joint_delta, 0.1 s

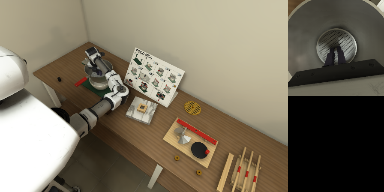R joints 7 78 -81 82 67 -89 -127, 776 342 907, 21 7 -98, 34 -94 0, 11. Torso joints 678. Base. Camera 159 -396 1786, 56 31 -77, 56 -82 8

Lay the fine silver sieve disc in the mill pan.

R499498500496501501498489
